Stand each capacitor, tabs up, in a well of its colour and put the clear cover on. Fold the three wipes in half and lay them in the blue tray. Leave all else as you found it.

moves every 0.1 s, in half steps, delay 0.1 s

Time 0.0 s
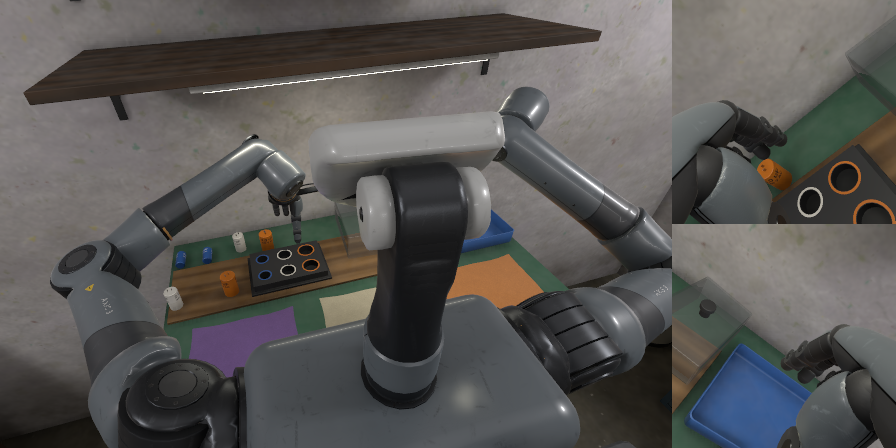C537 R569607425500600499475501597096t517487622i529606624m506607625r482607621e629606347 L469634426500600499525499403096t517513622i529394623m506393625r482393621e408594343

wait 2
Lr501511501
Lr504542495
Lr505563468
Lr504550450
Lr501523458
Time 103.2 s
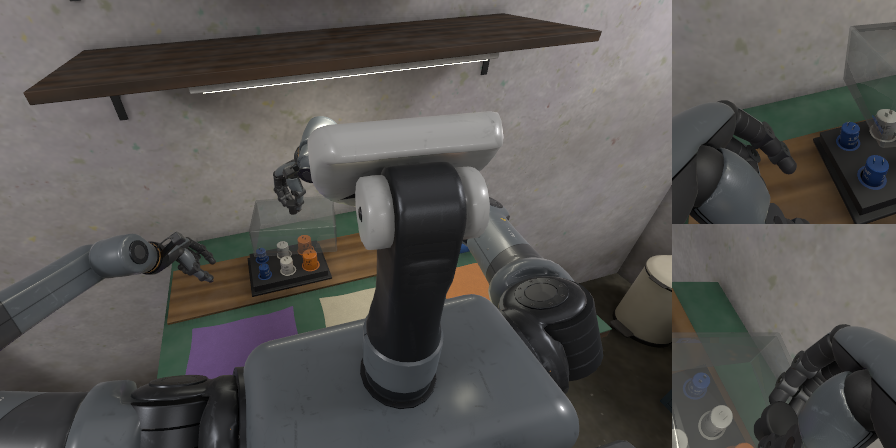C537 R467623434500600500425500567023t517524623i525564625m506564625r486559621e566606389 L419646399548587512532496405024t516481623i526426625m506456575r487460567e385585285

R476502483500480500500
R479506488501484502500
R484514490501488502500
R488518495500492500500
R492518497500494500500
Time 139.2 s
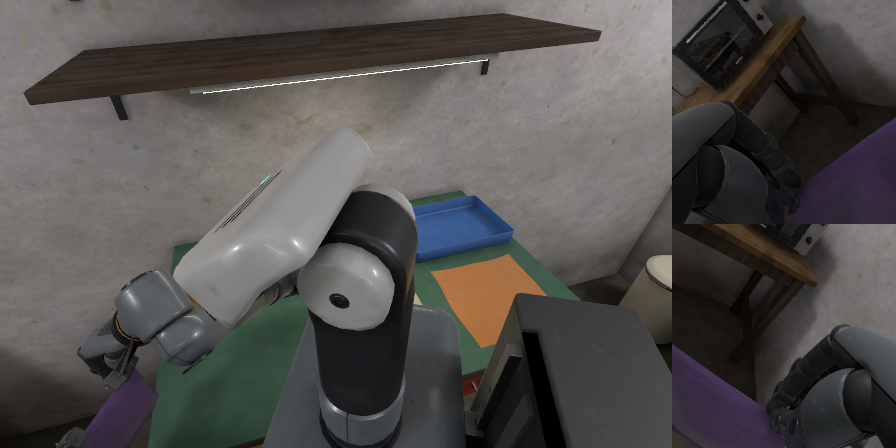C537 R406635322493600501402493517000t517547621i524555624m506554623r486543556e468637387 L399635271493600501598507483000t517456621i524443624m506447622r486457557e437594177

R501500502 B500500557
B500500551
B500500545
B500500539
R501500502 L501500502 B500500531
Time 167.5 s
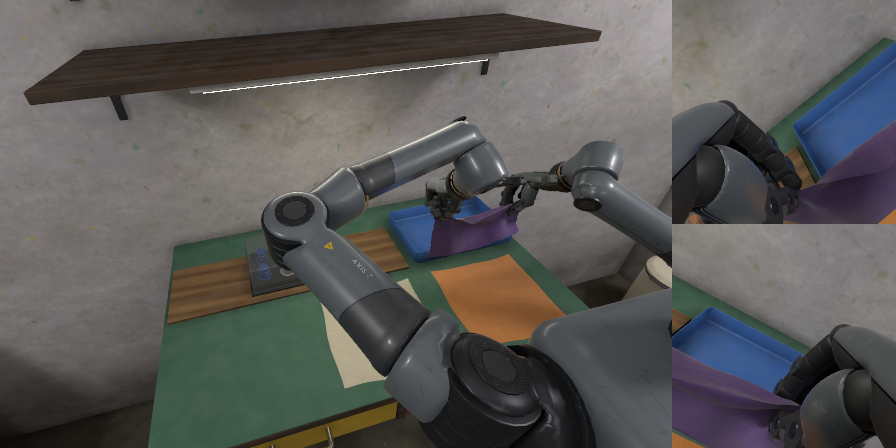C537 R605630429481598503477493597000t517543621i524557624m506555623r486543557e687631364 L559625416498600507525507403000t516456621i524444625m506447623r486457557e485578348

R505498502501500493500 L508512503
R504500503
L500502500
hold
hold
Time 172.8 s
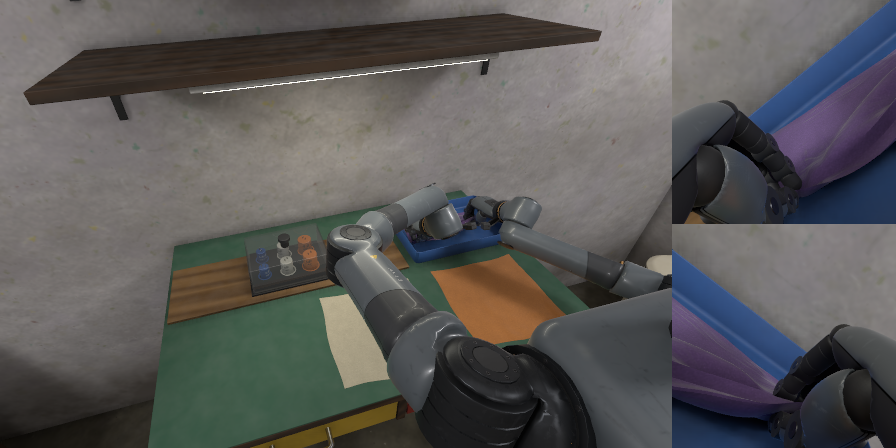C537 R602674474492594533476466591000t517543621i524557624m506555623r486543557e669644367 L556674455495598520525521405000t516456621i524444625m506447623r486457557e505603361

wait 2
Rt503519492 Lm500508496
Rt502512495i499492497m500496498r500499502 Lt502489496i499509497m500504498r500501502
Rt500499500i500500499m500502500r500498506 Lt501502500i500501499m500498500r500502506
Rt500489502i500505500m500507502r500499506 Lt500510502i500495500m500493502r500501506
Rt500487502i501506500m500507502r500499506 Lt500512503i501495500m500492502r500501506
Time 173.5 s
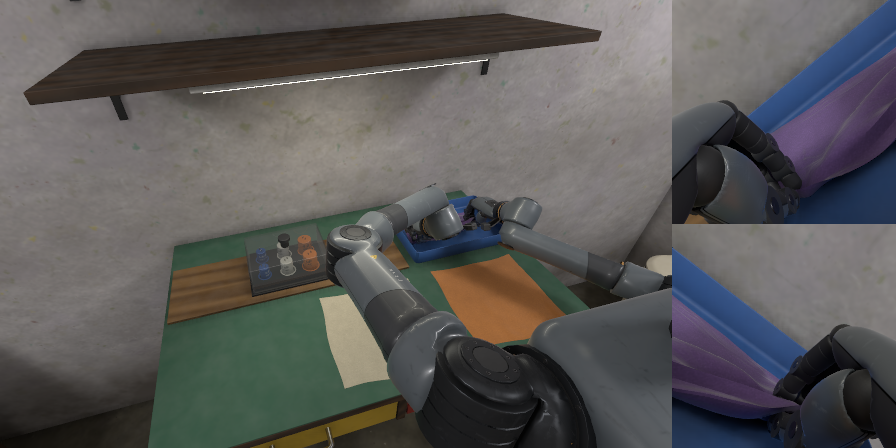C537 R602675474492594533476466591000t517541622i524558624m506557623r487541562e669644367 L556674455495598520524521405000t517459622i524443624m506444623r487459562e505603361

Rr500499505 Lt500510502i500495500r500501505
Ri500502500 Lt500504501i500498500m500498500
Rr500500502 Lr500500502
Rt499492501i500502500m500503500 Lt500502500i500498500m500498500
Rt499488501i501505500m500506500 Lt500506500i500495500m500495500
Rt499487501 Lt500507500
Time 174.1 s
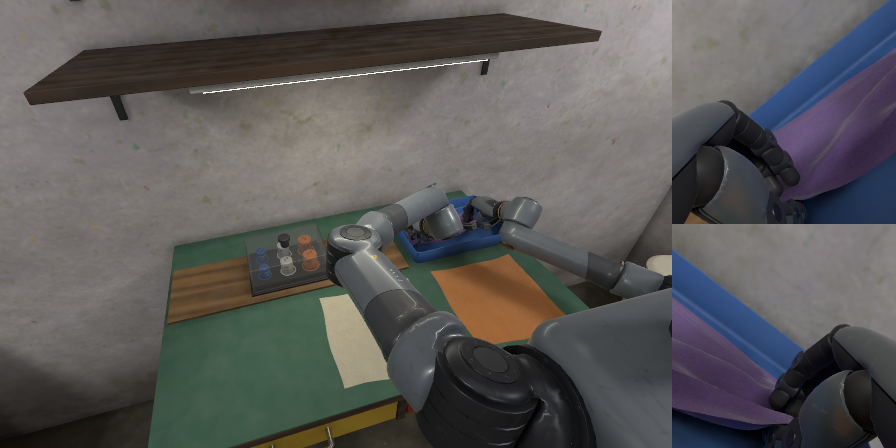C537 R602674474492594533476466591015t517532623i525564624m506564625r487540567e669644367 L556674455495598520524521405014t517468624i525438624m506438624r487460567e505603361

Rt499487501 Lt500506500
Rt499487501i500503500m500502500 Lt500506500i500498500m500498500
Rt499484501i500505500m500504500 Lt500506500i500498500m500498500
Rt500484501 Lt500506500
Rt500484501
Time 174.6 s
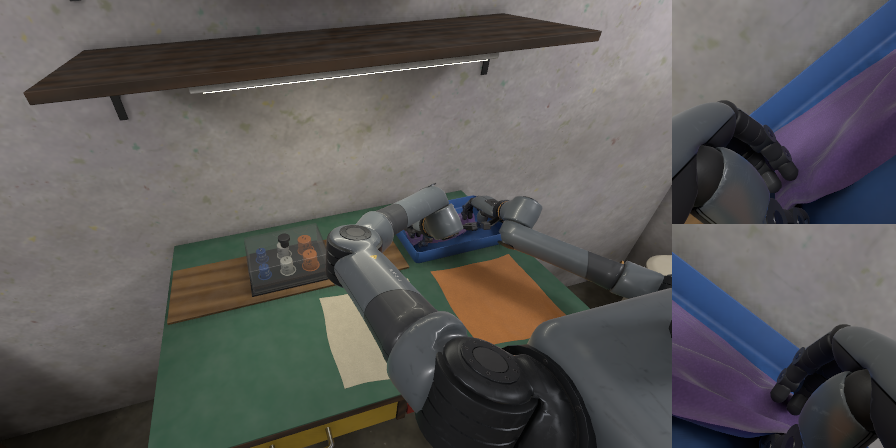C537 R602674474492594533476466591027t517526622i526570624m506569625r487540567e669644367 L556674455495598520524521405025t517474623i525433624m506433624r487460567e505603361

Rt500485501m500502500 Li500499500m500499500
R502506495m500501500 L500500500t499503501
R503504492t499485502i500501501m500502500 L500496500i500499500m500499500
R505500487i500501500m500501500 L501490497
R505496482t499486501i500502500m500502500e516496492 L501484497i500498500m500498500
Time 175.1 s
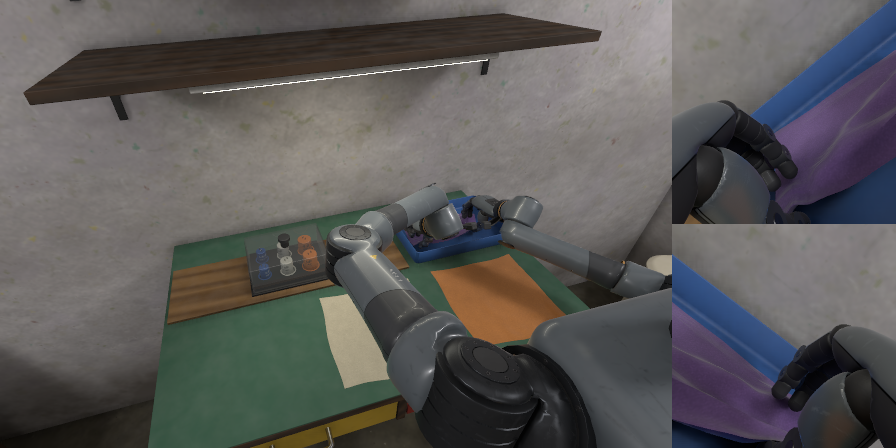C537 R602673474491594533476466591039t517518624i526573625m506573625r487540567e670644366 L556673455495598520524520405030t516478624i525431624m506431624r487460567e504602361

R507492479i500502500 L501476497t500499500
R509484478498500501500i500503500m500502500 L502472495t501500500i500497500m500497500
R509472478497500499500t500499499m500502500 L504468489
R508462476495500498500t500499500i500499500m500498500 L505464487498500501500t500501500i500497500m500497500
R507454474493500499500t501509500i500497500m500497499r500500498 L505460482497500499500t500503500i500497500m500497500
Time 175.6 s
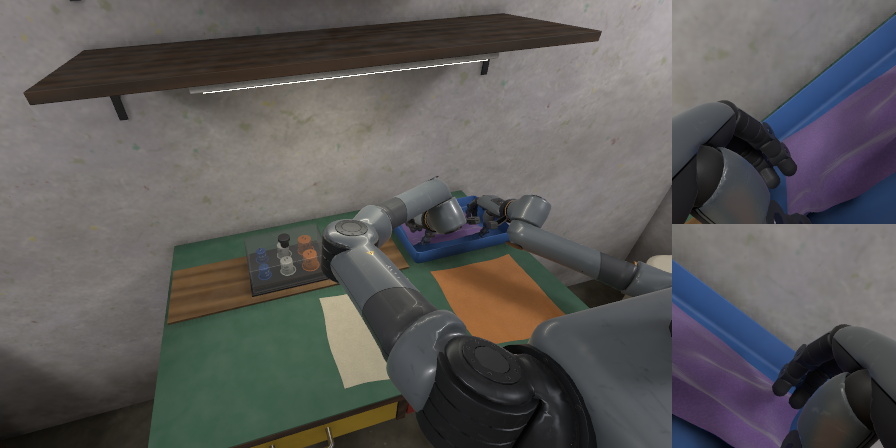C537 R604669469492594532476467591053t516506624i526576625m506576625r487540567e675642365 L557667454495598520524521405034t517478624i526428624m506428624r487460567e503599361

R510450475492500497500t500504500i500504500m500504500r500501500 L505456479497500499500t500502500i500498500m500498500
R514450469492500497500t500504499r500500501 L511454472496500500500t500505500i500496500m500496500
R514452462490500498500i501507500m500507500r500500501 L511458463495500498500t500502500i500498500m500498500
R519466448489500496500m500504500 L516472447495500498500t500506500i501494500m500494500
R522484436489500496500t500499500i500503500m500503500 L519486435493500499500t500502500i500498500m500498500
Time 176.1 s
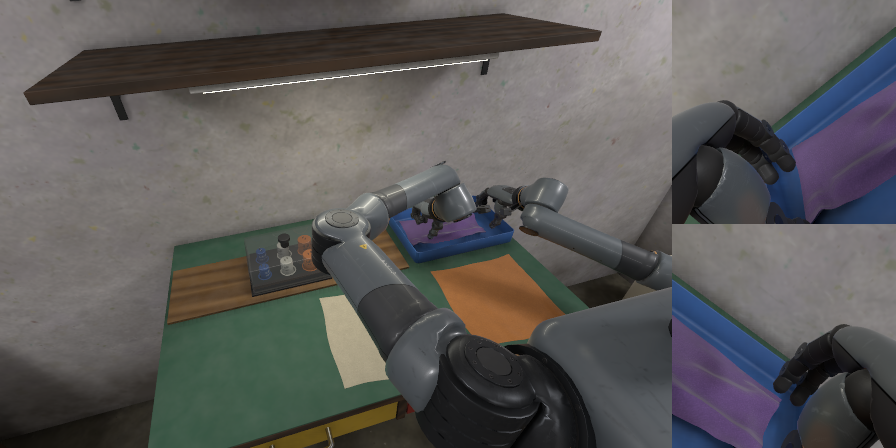C537 R608655459493597524476475594052t517512623i527580625m506580625r487540567e682637364 L559655445496599517525517405043t517483624i526424625m506423625r487460567e498592359

R523494429489500496500t500497500i500503500m500504500e542488468 L521494429493500499500t500507500i501494500m500494500
R523496426489500496500t500498500i500502500m500502500e543486465 L522496427493500499500t500502500i500499500m500499500
R525498425489500496500t500496500i500504500m500505500 L521498425493500499500t500507500i501494500m500494500
R524498428489500496500t500498500i500502500m500502500 L521500425493500499500t500502500i500498500m500498500
R523504429487500497500t500496500i500504500m500504500 L522504427493500499500t500507500i501493500m500493500
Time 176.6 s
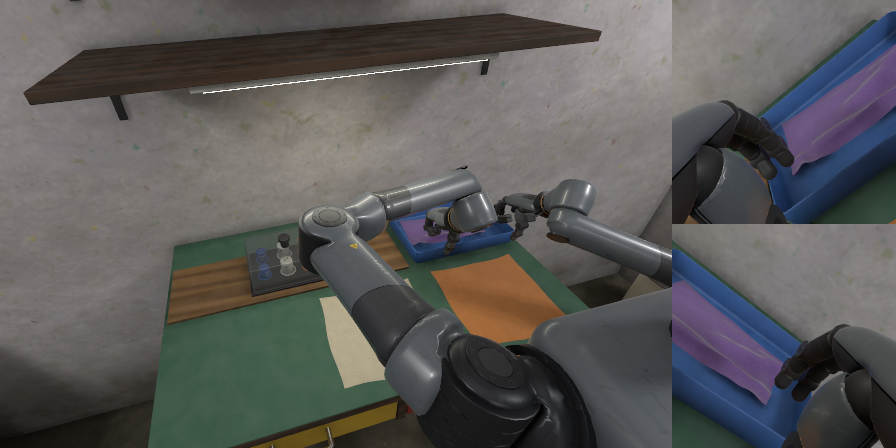C537 R614653441496599516476483595059t517509623i527584625m506584625r487540567e691634356 L565653427497599512525512404054t517489624i527418625m506418625r487460567e494589357

R523512429490500498500t500498500i500502500m500501500 L523510429493500499500t500502500i500498500m500498500e496508497
R521518429490500498500t500496500i500504500m500503500e532490453 L521518429493500499500t500505500i500495500m500495500
R519520435490500498500t500498500i500502500 L518520433493500499500
R516516443492500497500t500497500i500502500m500503500 L515518441495500498500t500503500i500497500m500497500
R514518448494500496500i500501500e513504458 L514518446495500498500t500502500i500498500m500498500
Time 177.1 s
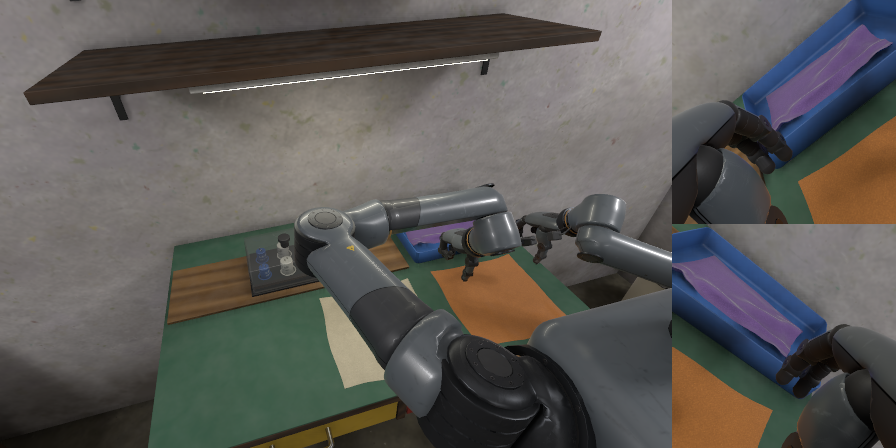C537 R620656421498600508475492597068t516505623i527589625m506589625r487540567e700632344 L570656408498600506525506403067t517495624i527411625m506411625r487460567e493590356

R509510464i500502500e480554456 L511512463
R506506477497500499500i500501500m500501500e431614447 L508508476
R507506483e391636442 L506506481497500499500
R506506486497500499500e387608449 L503506483
R505504487e412568466 L503504487
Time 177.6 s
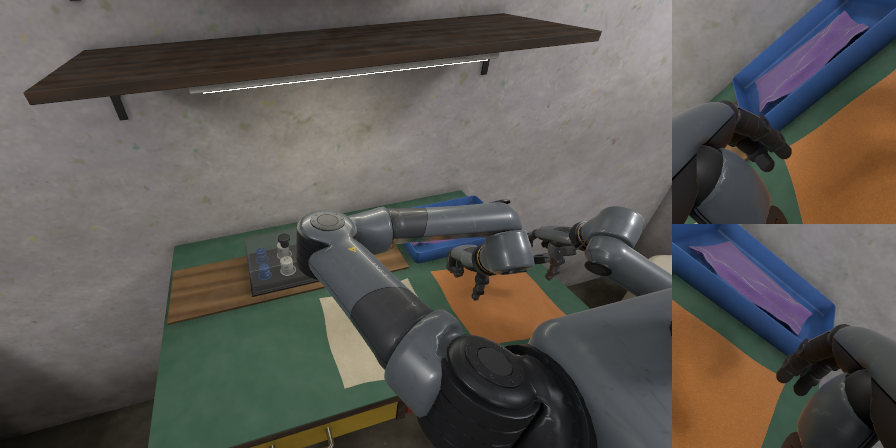C537 R622660411498600504475496597071t516503623i528590625m506591625r487540567e682656327 L573660397500600503525503403071t517497624i528409625m506409625r487460567e493592356

R503504492e451532482 L501502493
R502502499499500498500e483510497
hold
hold
hold
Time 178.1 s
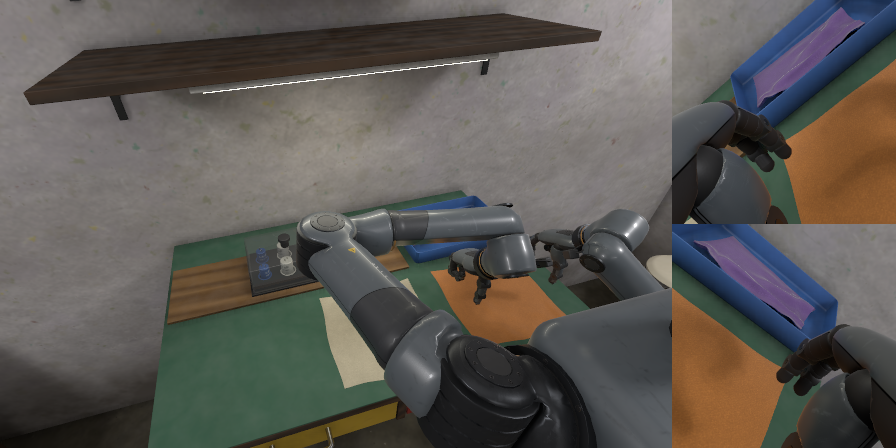C537 R623660410499600503475497597071t516503623i528590625m506591625r487540567e676660325 L573660396500600503525503403071t517497624i528409625m506409625r487460567e494592356

hold
R499504498 L500504500
R499510498 L501510502
R500520500 L499518503498500501500
R498524501498500501500 L498524501
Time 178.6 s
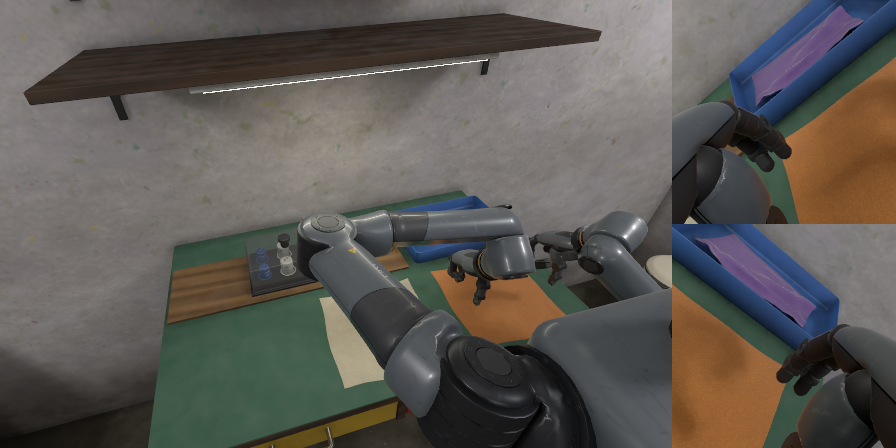C537 R623662410500600503475497597071t516503623i528590625m506591625r487540567e676660323 L573662396499600502525502403071t517497624i528409625m506409625r487460567e494593356

R497526499 L498526501t500498500i500502500m500502500
R497526499 L499526503499500498500t500500499i500501500m500501500
R499526498499500498500 L500524500t500497500i500502500m500502500
R499524498m500499500 L500522500t500501500i500499500m500499500e502520499
R497522499 L498520501i500499500m500499500
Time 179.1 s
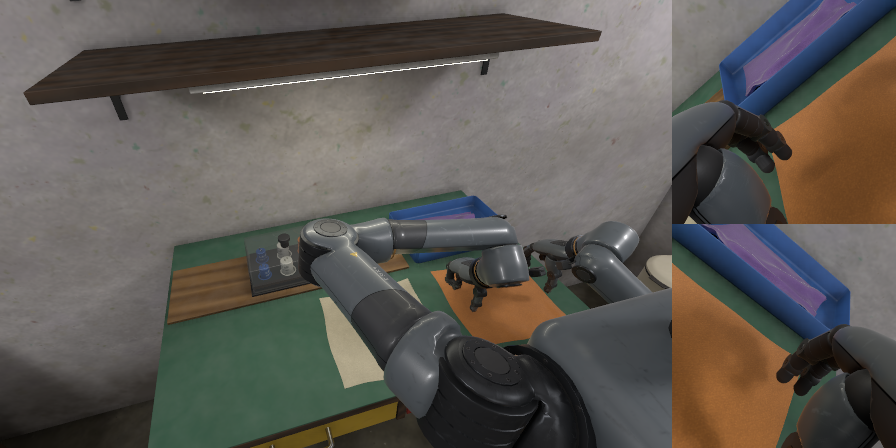C537 R622669409500600502475499597071t516503623i528590625m506591625r487540567e676660321 L573669396500600502525502403068t517495624i527411625m506411625r487460567e494596357

R498518501 L498518501
R500516500 L498518501
R500516500498500501500 L500516500
R500514500 L500512500
R500510500 L500512500
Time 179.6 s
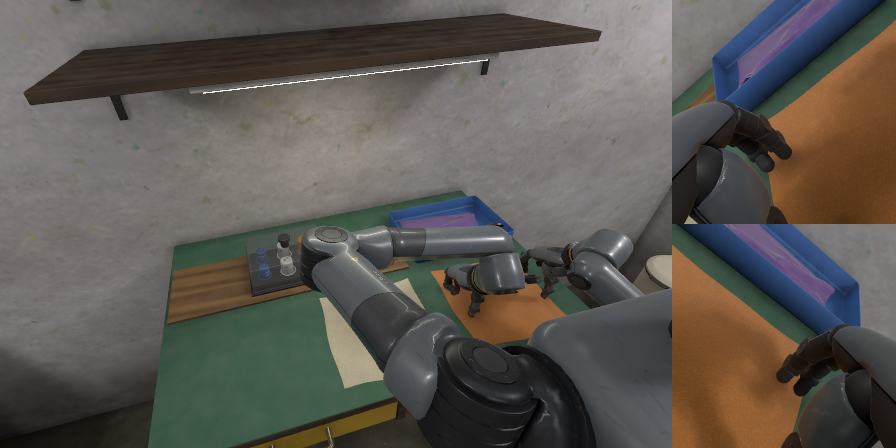C537 R622674409500600501475499597071t516503623i528590625m506590625r487540567e676661318 L573673397500600502525502403070t517497624i528410625m506410625r487460567e494599356

R499510498 L500510500
R499508498 L500508500
R500506500 L500506500
L500504500
R500502500
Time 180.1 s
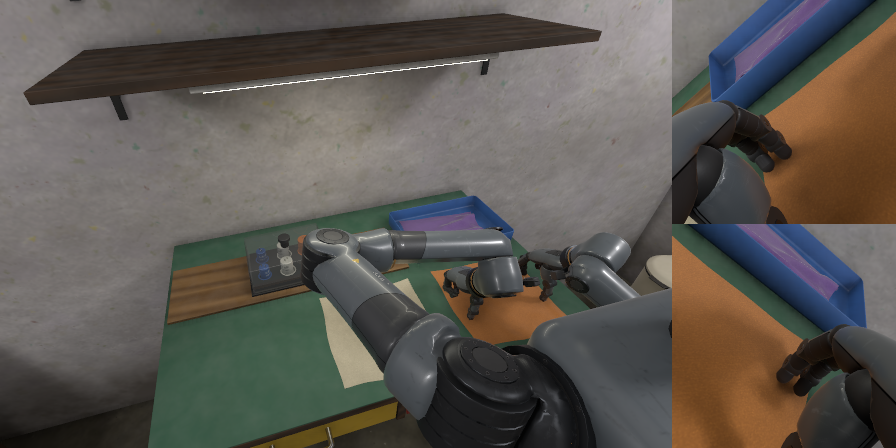C537 R622676409500600501475499597071t516503623i528590625m506590625r487540567e676661317 L573676397500600502525502403070t516497624i528410625m506410625r487460567e495600357

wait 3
R500504500 L500504500
R500506500 L500506500t501500500
R500506500t501501500
hold
hold
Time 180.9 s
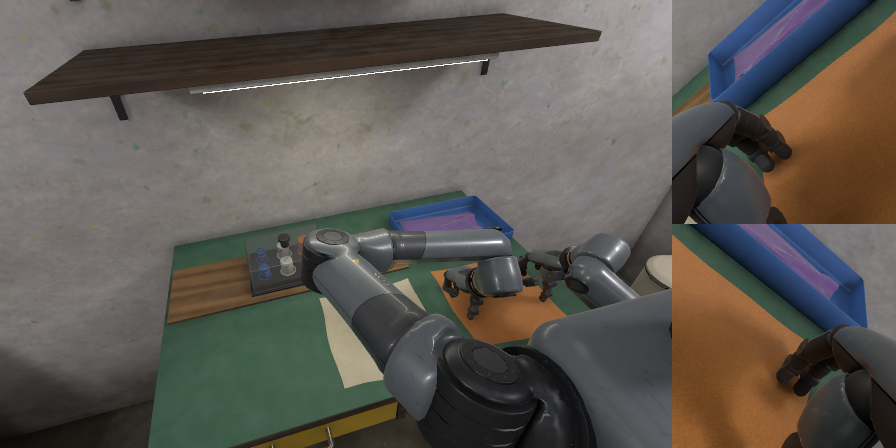C537 R622676409500600501475499597071t516503623i528590625m506590624r487540567e676661317 L573676397500600501525501403071t516497624i528410625m506410625r487460567e495601357

Rt501505501i500498500m500498500 L500506500500500500500t501499500i500501500m500501500
Rt501514500i500494500m500494499r500500498 Lt501489500i500505500m500505499r500500499
Rt501522499i499490500m500490499r500500497 Lt501479499i499510500m500511499r500500497
Rt502524498i499490500m500490499r500500497 Lt502471498i499514500m500514499
Rt500495500i500503500m500504501r500500502 Lt501503500i500497500m500497501r500500501
Rt500487501i500504500m500505501 Lt500511500i501495500m500494501
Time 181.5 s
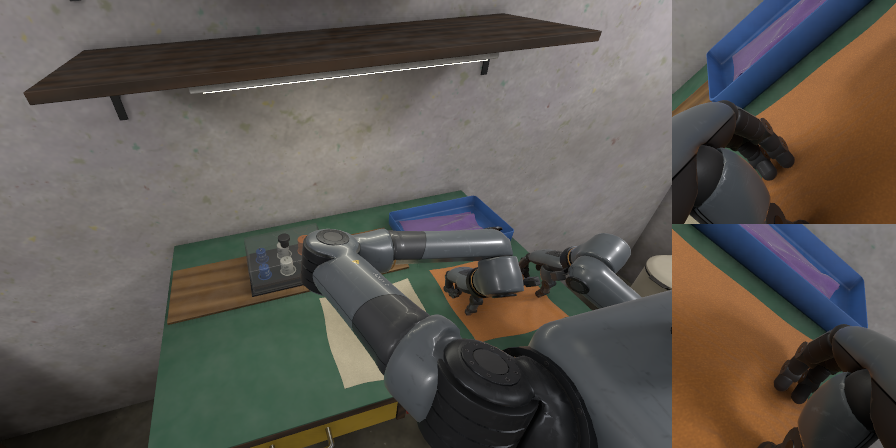C537 R622676409500600500475500597043t517521623i527580625m506580623r487540564e676661317 L573676396500600501525501403041t517479623i526422625m506421624r487460564e495601357

Rt500483501 Lt500516500
Rt500487500i500501500 Lt500514500m500499500
Rt500489500 Lt500512500
hold
hold
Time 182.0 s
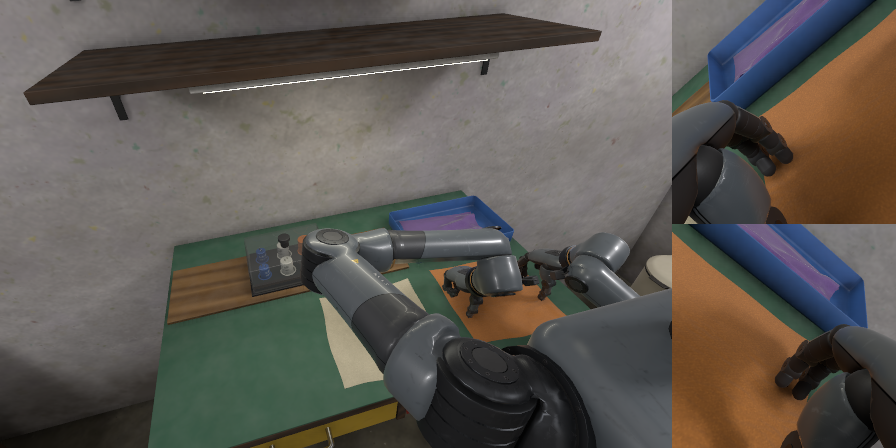C537 R622676410500600500475499597064t517505624i527585625m506586625r487540567e676661317 L573676397500600501525501403063t517494624i527415625m506415625r487460566e495601357

Rt500502500i500498500m500498500 Lt500498500i500502500m500502500
Rt500504500 Lt501485500i500507500m500507499r500500498
Lt501475498i499511499m500511498r500500497
Rt500504500 Lt502471496i499513499m500513498
Rt500501500 Lt500504500i500495500m500495501r500500502
Rt500510500i500495500m500495499r500500498 L499504503t500516501
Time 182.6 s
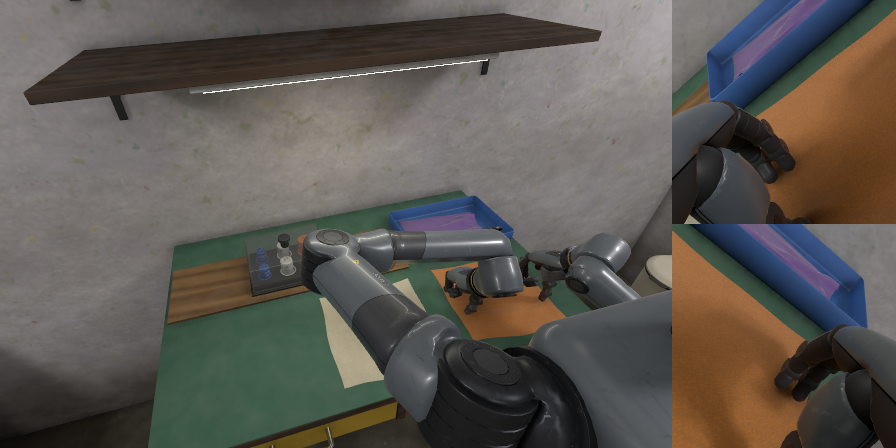C537 R622676409500600500475500597061t517506624i527584625m506584625r487540567e676661317 L573676396500600501525501403033t517475623i526426624m506426623r487460564e495601357

Rt501521498i499490499m500490498r500500497 Lt499523501i501488500
Rt502529497i499487499m500487498r500500497 Lt500518500i500496500
Rt501500500i500504500m500505501r500500502 Lt500513500
R501500502500500500500t500488501m500509502 L501500502i500501500
R500500500t499482501r500500502 Li500501500
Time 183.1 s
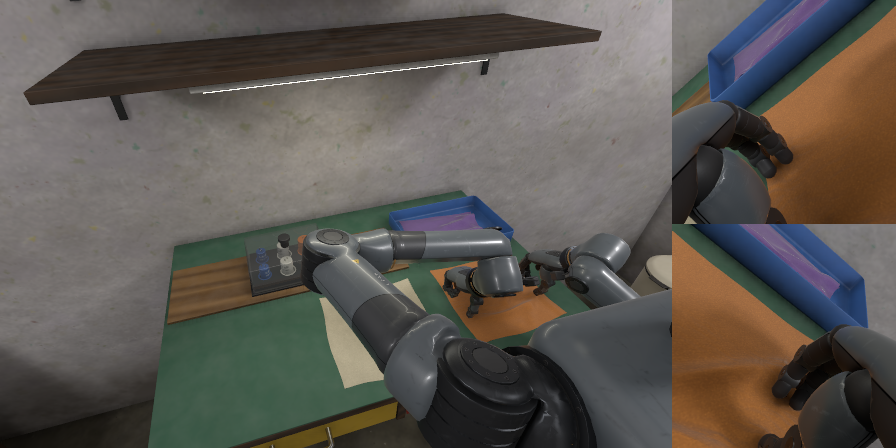C537 R622676409500600500475500597033t518524622i526574624m506574623r487540565e676661317 L573676397500600501525501403061t517493623i527416625m506417624r487460567e495601357

Rt499487500 Lt499500500
Rt499491500i500501500 Lt500493500
Ri500501500 Lt500492500
Rt500501500
Rt501505500 Lt500496500
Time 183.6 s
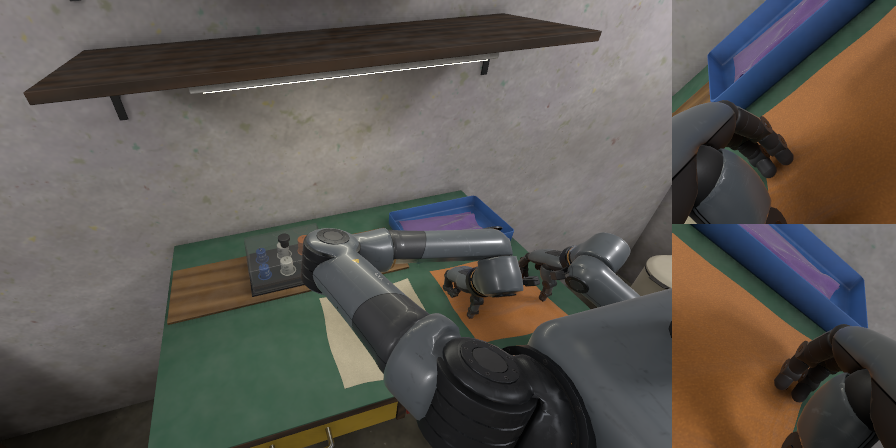C537 R622676409500600500475500597062t516504624i527583625m506583625r487540567e676661317 L573676397500600501525501403060t517493623i527417624m506417624r487460567e495601357

Rt501506500 Lt500497500
Rt501506500m500501500 Lt500497500
Rt500505500
Rt500504500
Rt500504500
L499502498t500502500i500497500m500497500
R499506503t500502500 L499504498497500499500t500500501i500500501m500499500
Rt500499500i500502500m500502500 L499506498t500507500i500495500m500495500
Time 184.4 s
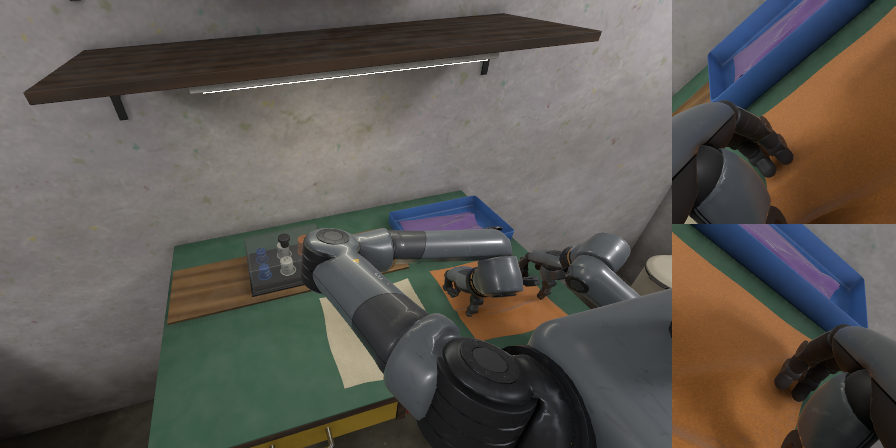C537 R622676409500600500475500597056t517511623i527583625m506584625r487540567e676661317 L573676397500600501525501403058t517489623i527415625m506415624r487460567e495601357

Rt500499500m500503500 Lt500508500
Rt501498500i500502500 L500506500498500501500t500509500m500495500
R500506500m500502500 Lt500506500
Rt501498500 L500504500t500504500m500495501
Ri500499500 Lt500501500i500499500m500494501
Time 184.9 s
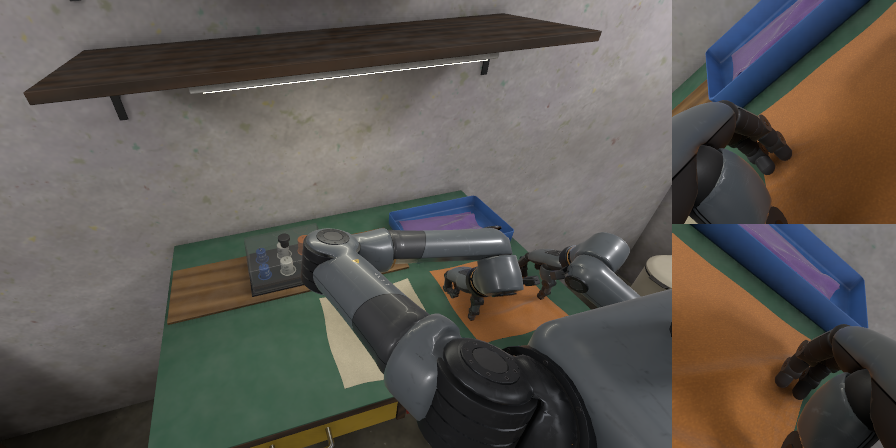C537 R622676409500600500475500597059t517510623i527585625m506586624r487540567e676661317 L573676397500600500525500403069t517498624i527411625m506413624r487460567e495601357

Rt501494501i500503500m500504500 Li500497500m500491501
Rt501493501 Lm500491501
Rt501493500
Rt501493500m500500501 Lt500501500i500499500m500493500
Rt500492499i500503500m500501500 Lt500503500i500497500m500491500
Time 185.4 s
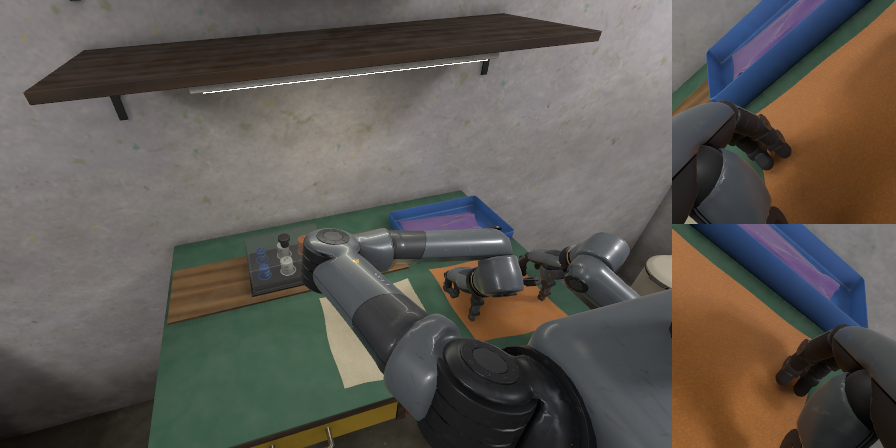C537 R622676409500600500475500597067t517506624i527588625m506590624r487540567e676661318 L573676396500600500525500403075t517499624i528408625m506407625r487460567e495601357

hold
Rt500495499
Rt500495499i500501500m500502500 Lt500502500i500498500m500496500
Rt500494499i500502500m500505500 Lt500503500i500496500m500495500
R502506499i500502500
Rt500496500m500505500
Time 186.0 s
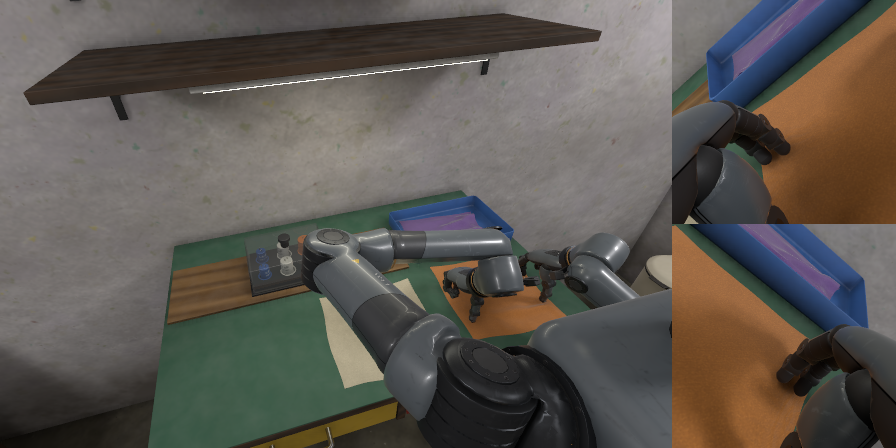C537 R622676409500600500475500597075t517499623i528591625m506590624r487540567e676661317 L573676396500600500525500403085t516503624i528404625m506400624r487460567e495601357

R501506502497500499500t500500501m500505501 L499506503t500502500i500499500
Ri500502500m500506501
Lm500498500
R501502502t500501500i500501500m500506500 L498500501m500499500
R501494502m500506500 L498494501t501501499
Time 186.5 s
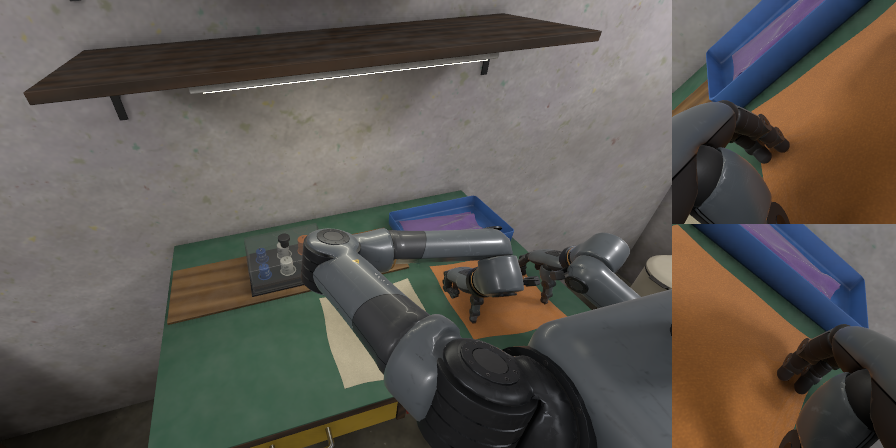C537 R622676409500600500475500597080t517497624i528594625m506593625r487540567e676661317 L573676396500600500525500403089t516505624i528401625m506398624r487460567e495601357

R501492502t500504500i500498500m500497500 L501492502
Rt500511502i500494501m500490500r500500497 Lm500502500
R499498498t500518501i499491500m500487499 Lm500503500
Rt500498500i500502500m500502500r500500501
Ri500503499m500502500 Lt500498500i500501500
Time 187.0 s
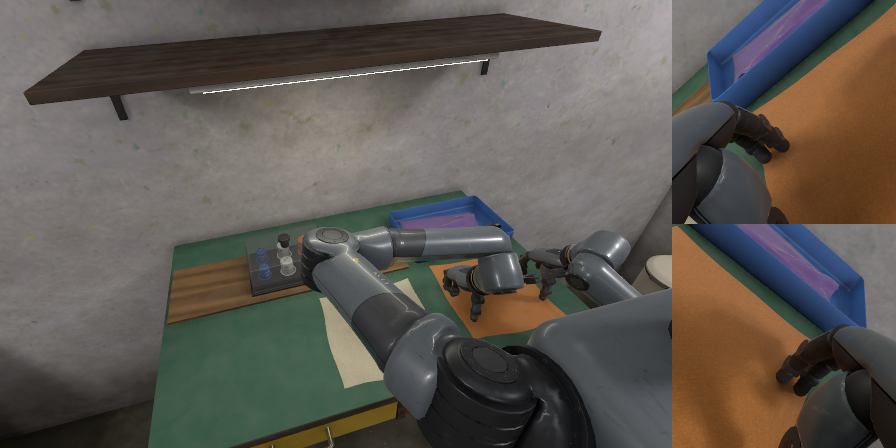C537 R622675409500600499475501597064t517508625i527588625m506588624r487541564e676661318 L573675397500600499525499403089t517506623i528401625m506399624r487460567e495600357

Rt500495498i500498499m500495500 L498498501t500492500i499507500m500506500
R500498500t500506499i499489500m500488500 Lt500486500i499512500m500511500
R499496503503500501500t500509499i499488500m500489500 L499498503t499486500i499512500m500512500
Rt499510500i499494500m500495500 L500498504t499487500i499512500m500512500
R498498505500500500500t500504500i500497500m500498500 L499498507t500493500i500505500m500511500
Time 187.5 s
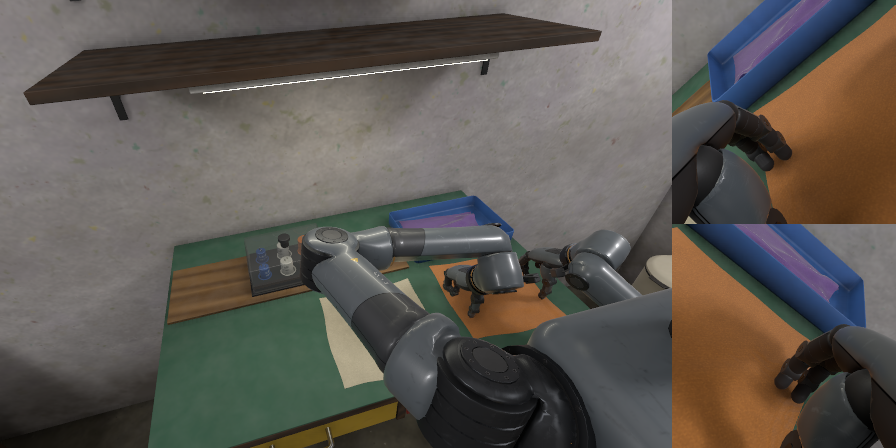C537 R622675410500600500475500597055t517509624i527581625m506580624r487540567e676661318 L573674397500600499525499403065t517493623i527413625m506410624r487460567e495600356

R496498506t500504500 L499498507t500495500i500505500m500505500
R496500506i500498500m500498500 L500498509i500504500m500504500
R496500506t500510499i499494499m500494499r500500498 L498498510502500499500t500494500r500500499
R497500508t500503500i500498500m500499500r500500499 L500500509t500499500m500502500r500500501
R499500507t500499500i500502500m500502500r500500501 L499500507t501493500i500504500m500504500r500500499
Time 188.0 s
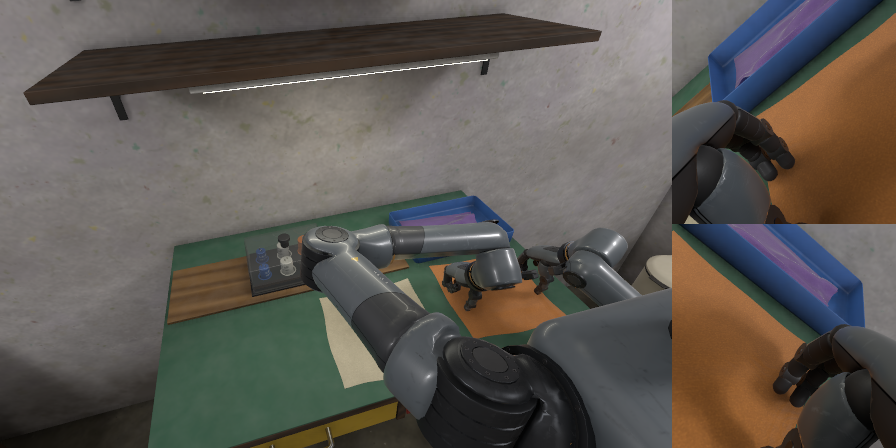C537 R621674411500600500475500597039t517519623i526575624m506575624r487541566e675661321 L573674399500600500525500403045t517483623i526422625m506421624r487460566e495599357

R498500505r500500501 L497500508t500502500i500501500m500501500r500500501
R496500506 L498500510i500499500
R496502506 L499502507
R498502505 L499502507m500499500
R499502503 L500502504
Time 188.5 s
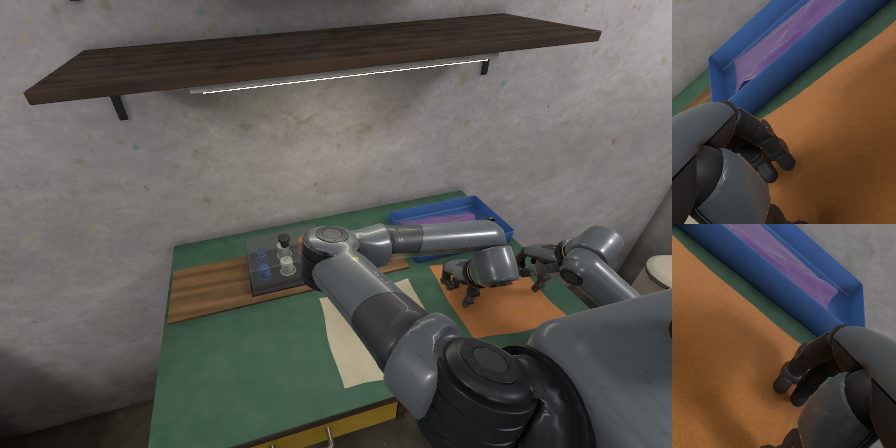C537 R620675413500600500475500597046t517516623i526578624m506578624r487540567e675661322 L572674401500600500525500403045t517484623i526422625m506423624r487460567e495599357

R499502503 L501502502
R498504501 L500504500
R500506500 L498508501
R500508500 L500508500
R500508500 L500508500
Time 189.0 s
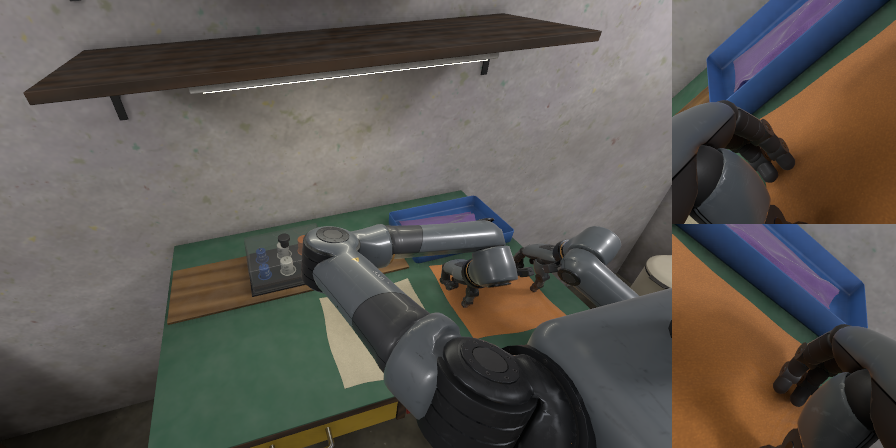C537 R620676414500600500475500597046t517516623i526578624m506578624r487540567e675661322 L572675402500600500525500403046t517484623i526422625m506422624r487460567e495600357

R500506500 L500506500
hold
R500506500
hold
Rt500501500 Lt500500501i500501500
Rt500505500i500495500m500496500 Lt500495500i500505500m500504500
hold
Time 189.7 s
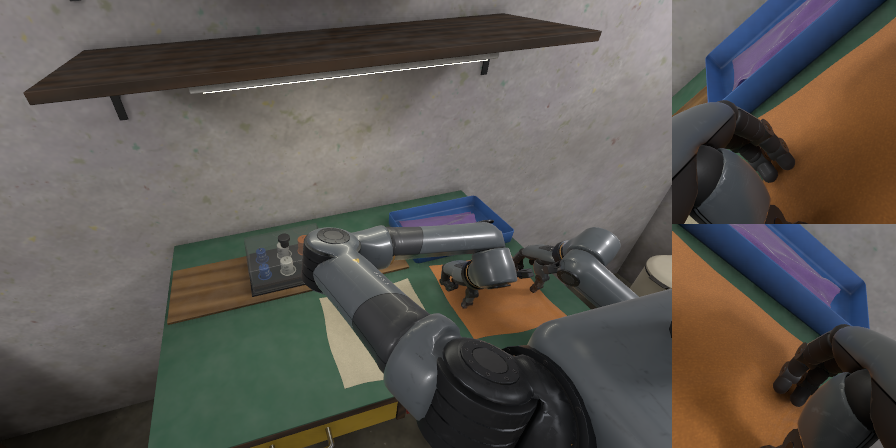C537 R620676414500600500475500597045t517516623i526578624m506578624r487540567e674661322 L572676402500600500525500403046t517484623i526422625m506422624r487460567e495600357

Ri500495500m500496500 Lt500495500i500505500m500505500
Ri500496500m500496500 Li500505500m500504500
Rt500505500i500496500m500496500 Lt500496500i500505500m500504500
Rt501500500i500496500m500496500 Lt501495500i499505500m500504500
Ri500496500m500496500 Lt501494500i499506500m500504501
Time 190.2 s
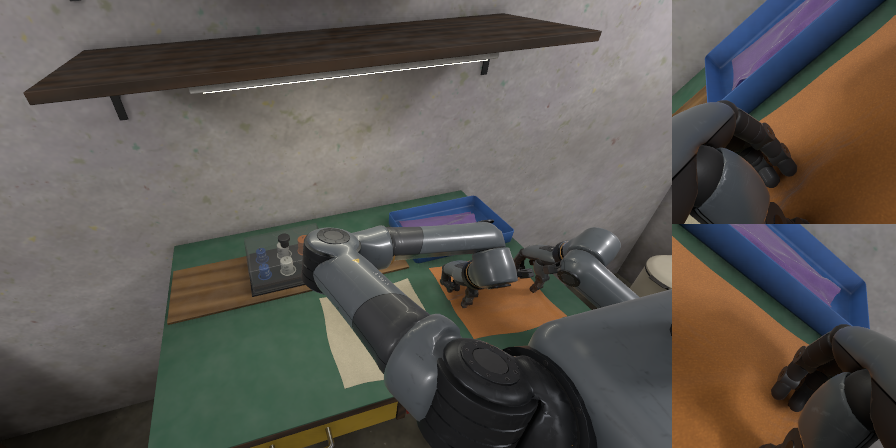C537 R620676413500600500475500597037t516517623i526571624m506571624r487540567e674661322 L572676402501600500525500403036t516481624i526430625m506428624r487460567e495600357

Ri500496500m500496500 Li499506500m500504501
Ri500496500m500496500 Lt500494500i499506500m500505500
Ri500496500m500496500 Lt500494500i499506500m500506500
Rt500501500i500496500m500496500 Lt500494500i499506500m500506500
Ri500496500m500496500 Lt500493500i499507500m500505500
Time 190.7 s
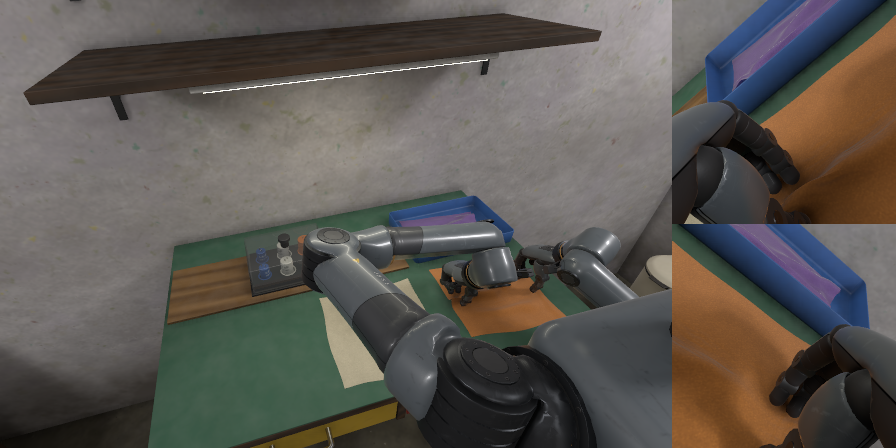C537 R620676414500600500475500597032t517517623i525565624m506565624r487540567e674661322 L572676402501600500525500403023t517476624i525438625m506435625r487460567e495600357

Ri500496500m500496500 Lt500492499i499507499m500506499
Ri500495500m500496500 Lt500491499i499507499m500506500
Ri500495500m500495500 Lt500491499i499506500m500505500
Ri500495500m500495500 Li500505500m500505500
Ri499495500m500495500 Lt501492499i500505499m500505500
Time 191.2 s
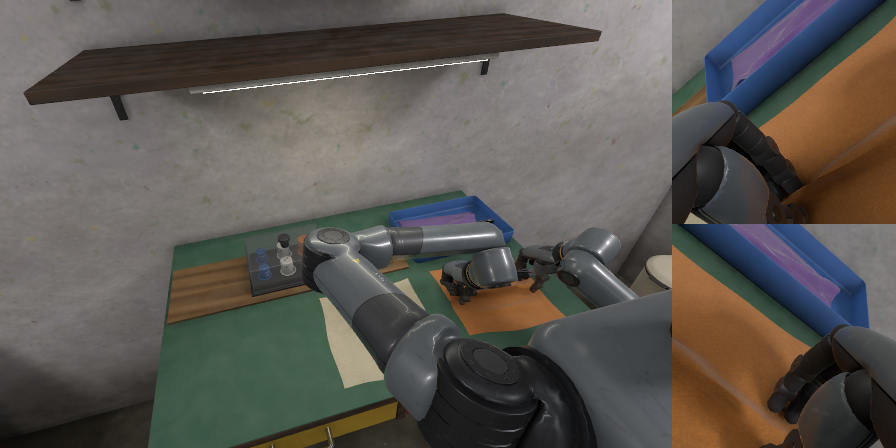C537 R620676414500600500475500597025t516517623i525558625m506559624r487540567e674661322 L573676402501600500525500403008t516470624i524447625m506444625r487460567e495600357

Ri499494500m500495500 Lt501492499m500505500
Ri499494499m500495500 Lt501492499m500505500
Ri499493499m500495500 Lt500493500m500504500
Rm500495500 Lt500492499
Rt501510500i500497499m500498499 Lt501490497i500505498m500504498r500500499
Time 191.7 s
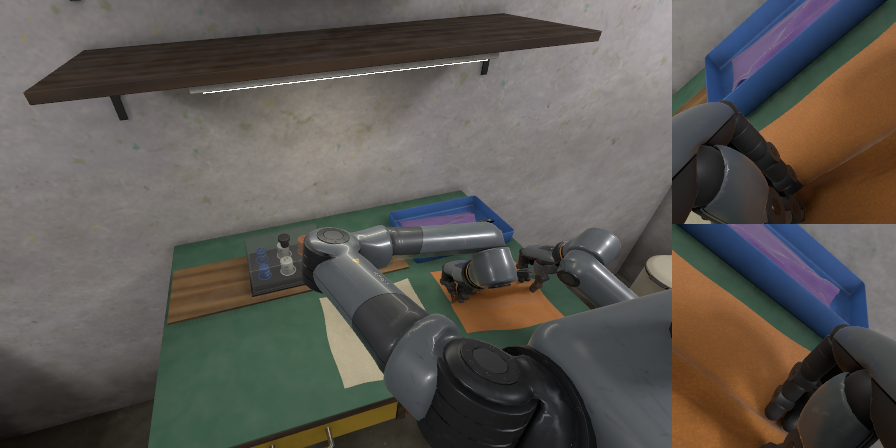C537 R620676414500600500475500597017t517517623i524551625m506551625r487540567e674661322 L572675402501600500525500403000t517465625i524450625m506450625r487460567e495600357

Rt501520497i499493497m500494496r500500497 Lt502479493i499511496m500510495r500500497
Rt502530493i499489495m500490494 Lt503471487i499515493m500514492
Rt503527492i499488495m500489495r500500497 Lt504470487i499516493m500514492r500500497
Rr500500497 Lr500500497
Rt502522492m500492496r500500497 Lr500500497
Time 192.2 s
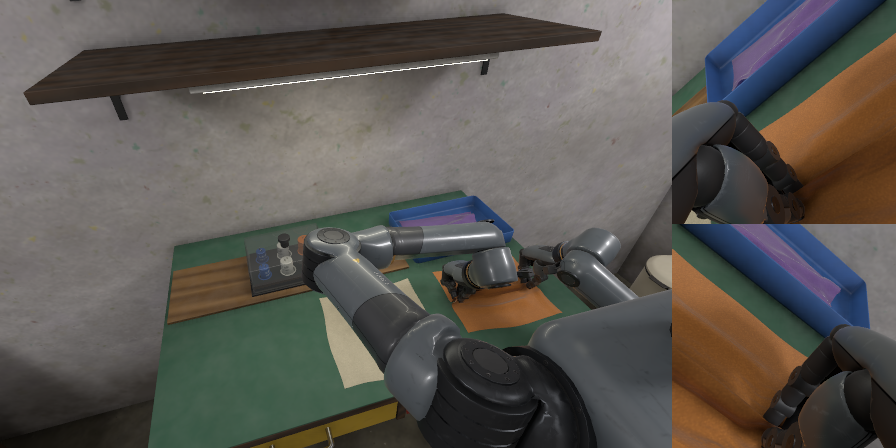C537 R620676413500600500475500597000t517530622i523545623m506544621r487541564e675661322 L573676402501600500525500403000t516464624i524450625m506452625r487460564e495600357

Rt503524492r500500497 Lr500500497
Rr500500497 Lr500500497
hold
Rt503525491r500501497 Lr500499497
hold
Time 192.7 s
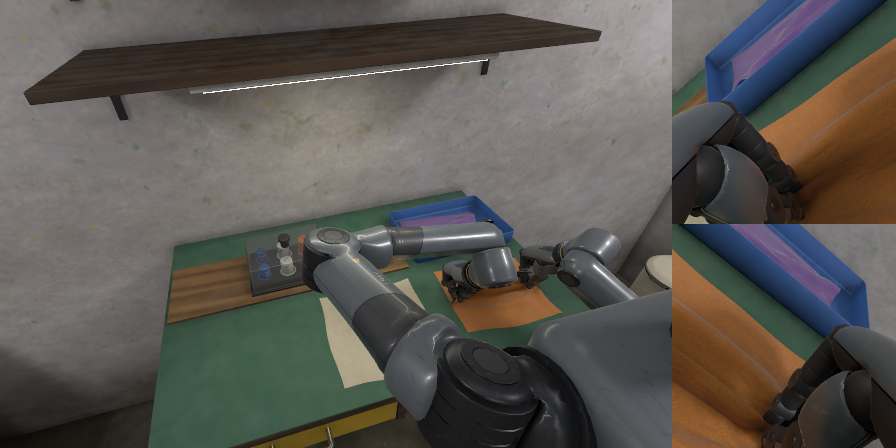C537 R620676413500600500475500597000t517531623i523545623m506543622r487541559e674661322 L572676402501600500525500403000t516464624i524451625m506452625r487460559e495600357

hold
R501502502r500501499 L498502501r500499499
R501498502 L498500501
R500492500 L498492501r500499499
R500484500r500501500 L498484501
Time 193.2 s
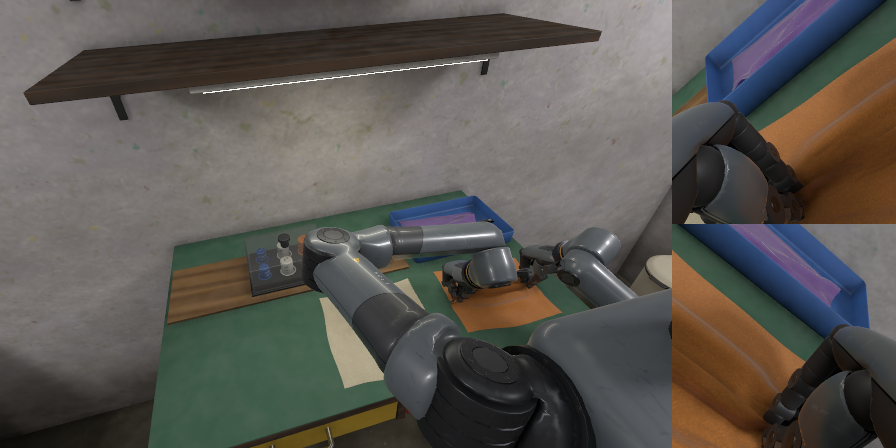C537 R620676414500600500475500597000t517531623i523545623m506543622r486542557e674661322 L572675402501600500525500403000t516464624i524450625m506452625r487458557e495600357

R498478501 L501478502501500502500
R496474502503500501500 L503476501503500501500
R497474504504500500500 L503474501503500501500
R497474504 L501474502503500501500
R497478504503500501500 L501478502503500501500
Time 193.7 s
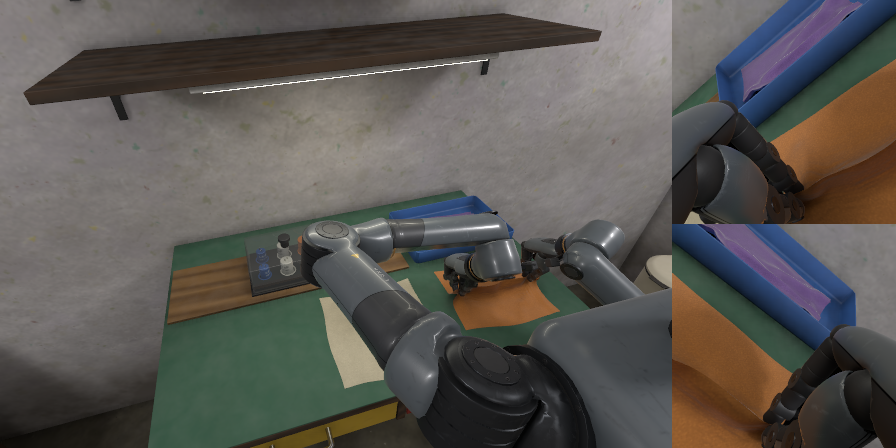C537 R620669414500600502475498597000t517532623i523545623m506543622r486543557e674661326 L573668403500600502525502403000t516464624i524450625m506452625r486458556e495596357

R497482504 L501482502503500501500
R498488501 L501488502
R498492501 L500492500
R500496500 L500496500
L500498500
